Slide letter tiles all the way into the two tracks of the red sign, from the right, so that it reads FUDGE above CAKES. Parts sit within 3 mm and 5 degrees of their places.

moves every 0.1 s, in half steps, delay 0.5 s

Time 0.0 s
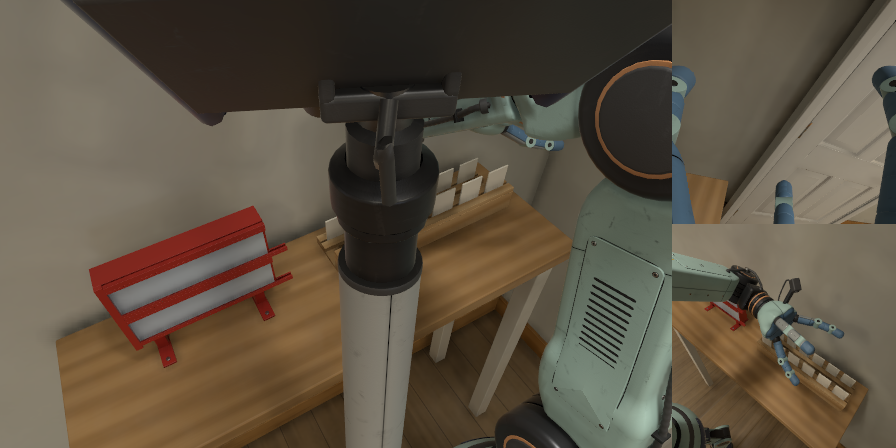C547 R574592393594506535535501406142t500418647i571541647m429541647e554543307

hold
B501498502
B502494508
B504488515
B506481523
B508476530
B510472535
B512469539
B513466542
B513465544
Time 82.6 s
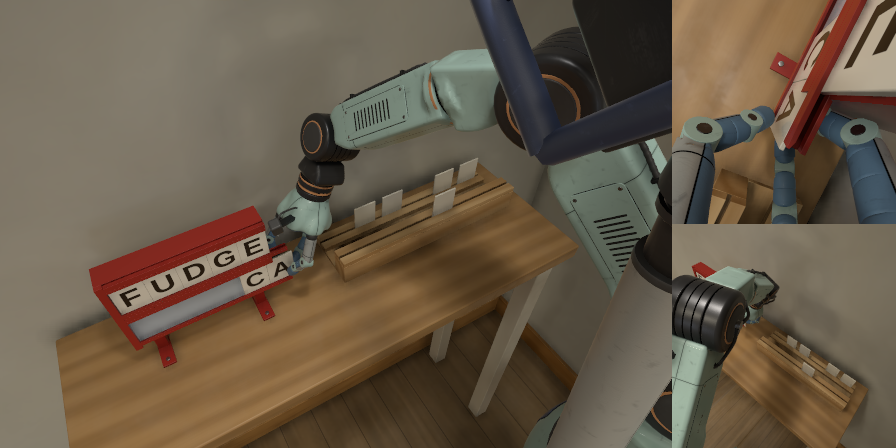C547 R473668381465591477454505589019t500482647i515509646m486509646e554567349

R582488551546446502500
R572490548551442499500
R565490545551438495500
R559490542550436490500
R555490540546436484500
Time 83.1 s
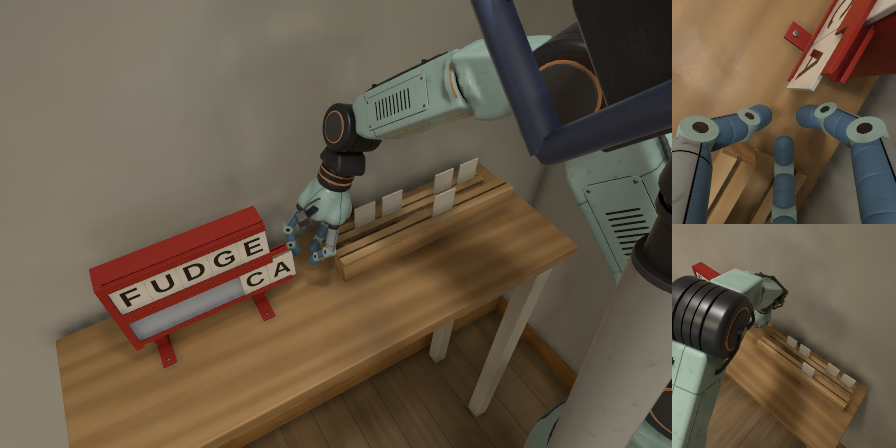C547 R487667389466592483442494581024t500480647i517510646m483510647e563561349

R551492539543436479500
R548492537540434475500
R548492537534434472500
R548494537530434468500
R547494539527434465500
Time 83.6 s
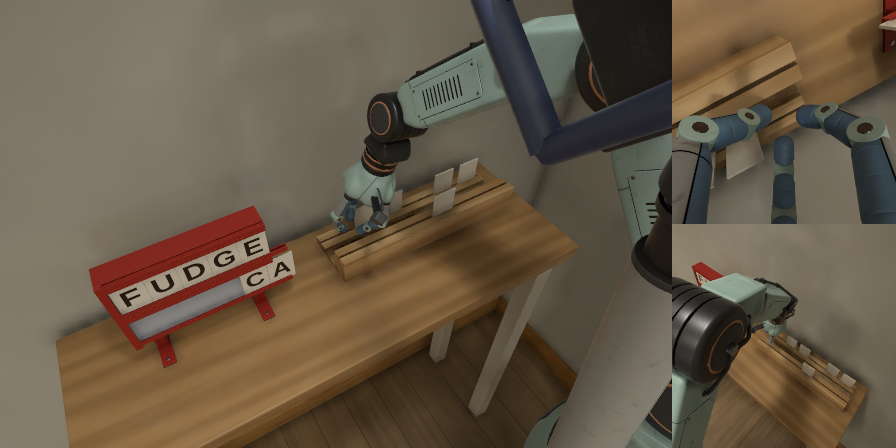C547 R505664402472596507409471529024t500480647i517510646m483510647e572555344

R545494538521434462500
R545494538515434460500
R548496537510436457500
R547496539506436454500
R547498541500436456500
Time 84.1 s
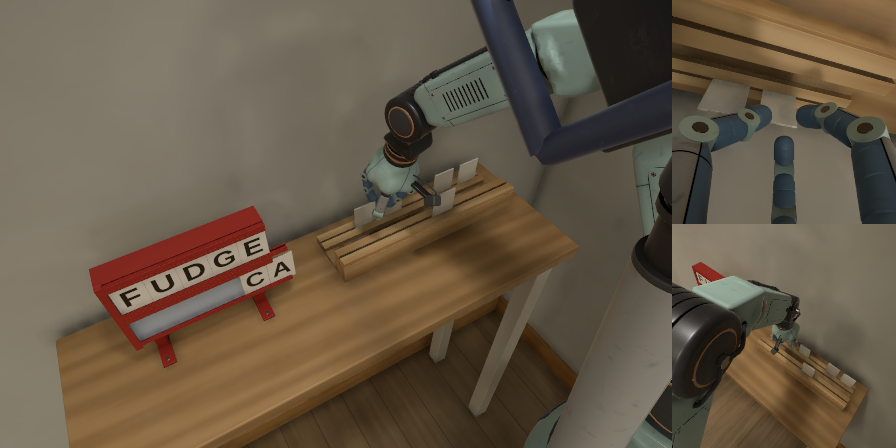C547 R519662412486596525407496463024t500480647i517510646m483510647e575553342

R549500541494436453500
R553500543488438452500
R555502546484438454500
R560506550478438455500
R565510555476440454500
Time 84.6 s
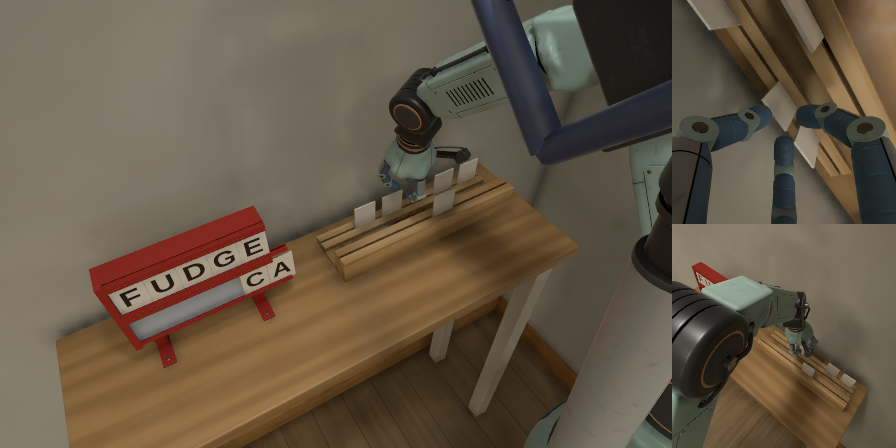C547 R532661423505595531451530418024t500480647i517510646m483510647e574555346

R567516557475448460500
R565522555476458469500
R551520541485472480500
R531514524493484489500
R515506510
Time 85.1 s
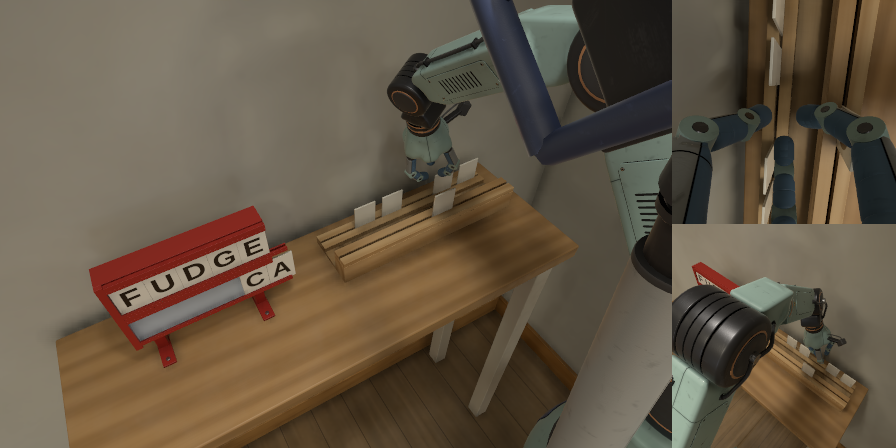C547 R548661435528592526518521404024t500480647i517510646m483510647e571562356

R504502503500498498500
hold
hold
R503520504
R509538507500502500500
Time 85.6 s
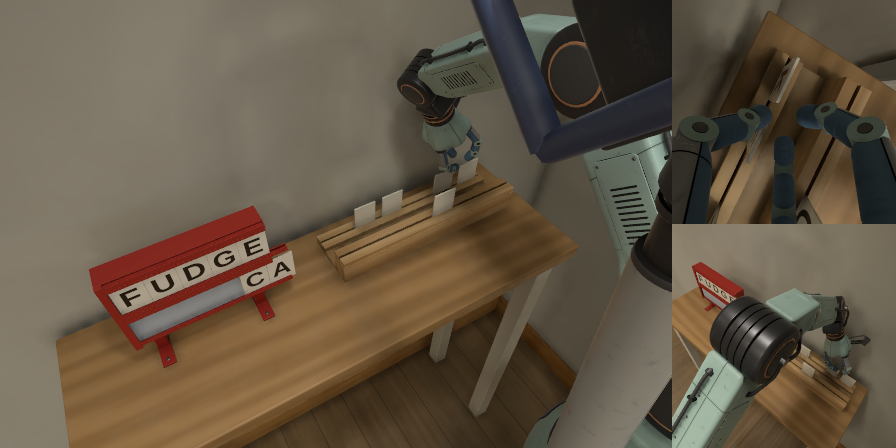C547 R562666446541589522547500412024t500480647i517510646m483510647e571569364

R515550510
R515552510t500506500i496498500m505497500
R515546510
R515538508t500506500i496497500m505497500
R509526507t500506500i496497500m505497500
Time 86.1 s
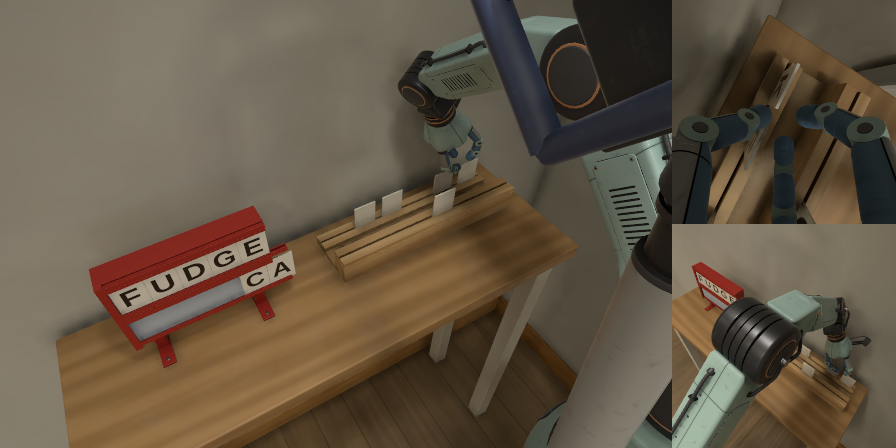C547 R563668446541588522547500412024t500480647i517510646m483510647e571571366

R503516504t500506500i496497500m505497500
R502506502t500506500i496498500m505497500
Rt500500499i495497500m501499499
Ri495497500
Rt500500499i494496499
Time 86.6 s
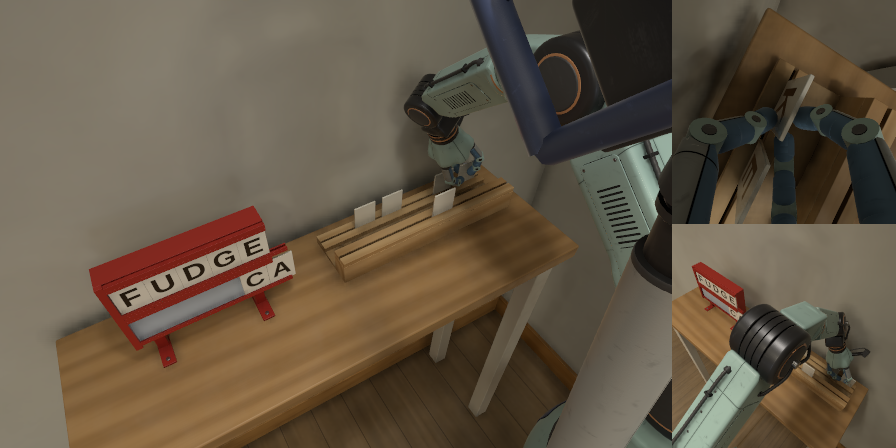C547 R567680449542588521546500411013t500486647i513508647m488507647e571576371

Rt500503499i498498499m502498499
Rt500509496i492495494m509494495
R500498500t500514493i486491490m516490490
R500482500t500517491i482488486m519489487
R500462500t500516491i484489488m517489488
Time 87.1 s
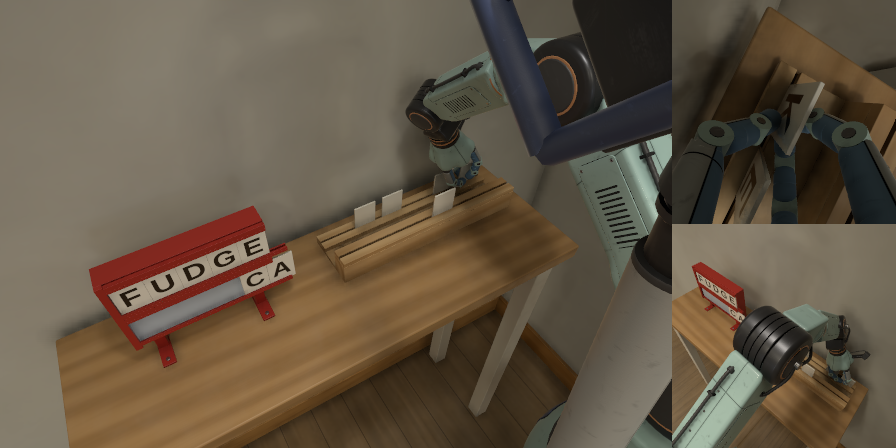C547 R567682449541588521546500411006t500488647i508505648m491506647e571576371

R500438500
R498424500
R499428496503504504500
R493442489507512509500
R470452470516526518500
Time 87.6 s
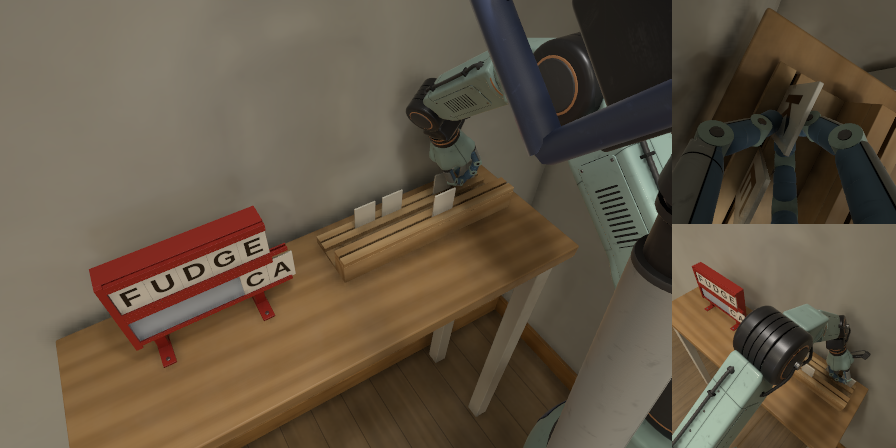C547 R567679450541588522546500411000t500490646i506505646m494505646e571574370

R446462451522540529500
R435474441525550538500
R433486441525556544500
R438494447520560547500
R444496452516562548500
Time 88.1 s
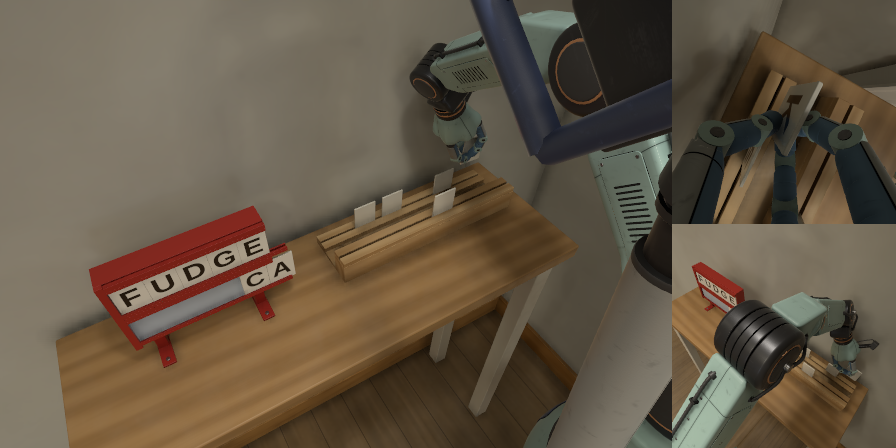C547 R565662448538590523540506409000t500490646i506505646m494505646e574565361

R445498454512564548500
R447500455506564547500i485488488
R449502457500562548500
R451502459496564548500
R453502461488566545500
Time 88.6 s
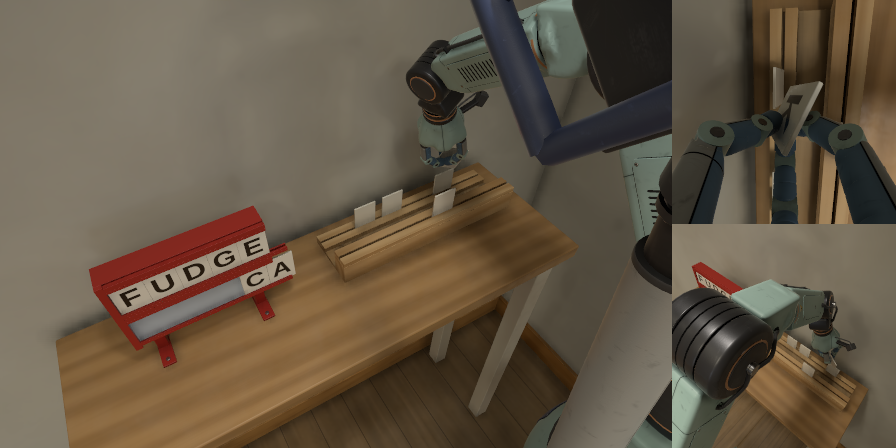C547 R548657433517594530485533407000t500490646i506505646m494505646e577555348

R451504461482566542500
R451504461479566540500
R451504461473566537500
R450506463468564532500
R448508463464564530500
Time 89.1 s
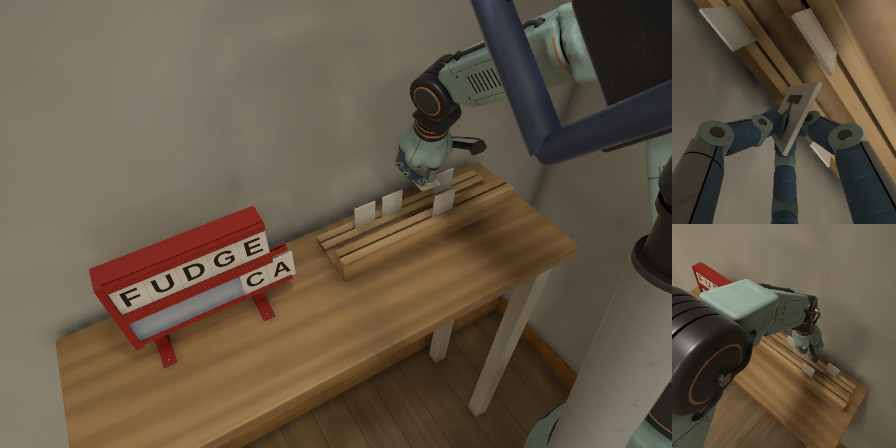C547 R533657422493595530424515436000t500490646i506504646m494505646e579551341

R447510461458562525500t500516491i486488489m515488489
R447508461455562520500
R445510460452560516500
R441512458450560512500
R434518453449560507500
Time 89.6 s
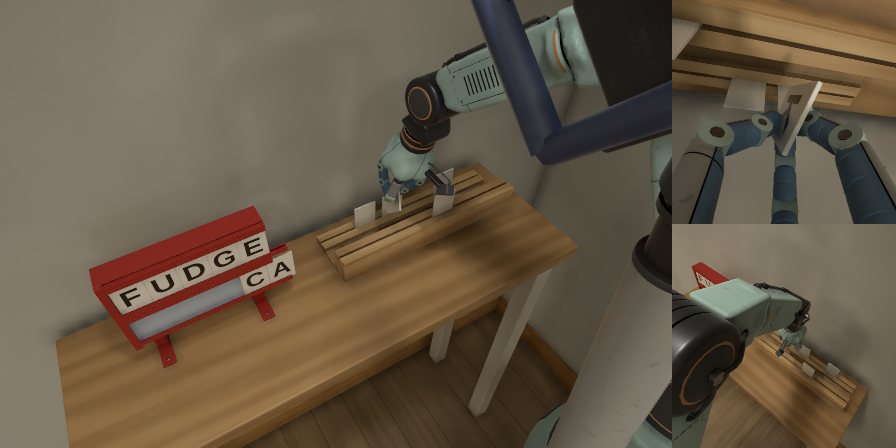C547 R519659411476595518403477494000t500490646i506504646m494505646e578552341

R428520450449558503500
R424524450452550500500
R427526454460540497500
R446522465474526499500
R468516480486514500500
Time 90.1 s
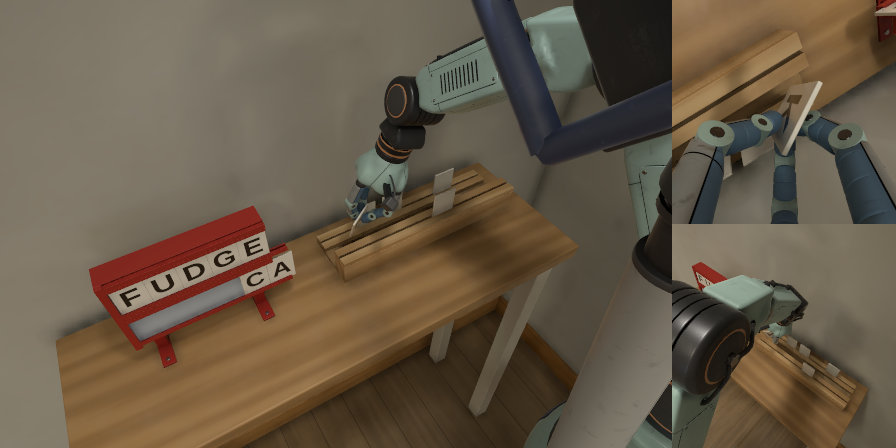C547 R503661399465594494423475559000t500490646i506504646m494504646e571557347

R485508490
hold
R500500500
Ri487487490
R500500500
